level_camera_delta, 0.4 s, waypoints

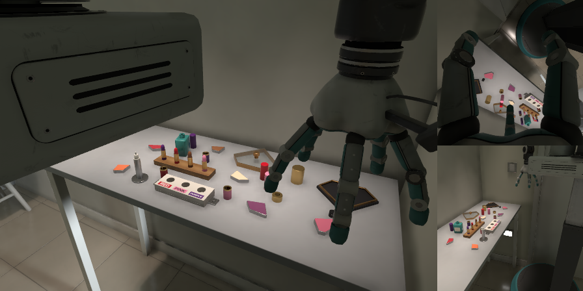R 159 218 303, 0 100 0, -77 0 63, 158, tips 0 -90 147, 85 -28 147, 53 73 147, -53 73 147, -85 -28 147. Base. Camera 454, -1 46 89, 100 1 0

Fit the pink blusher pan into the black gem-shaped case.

R517534533500503500483t500512500i489504500m493490500r507490500l511504500 B500500500
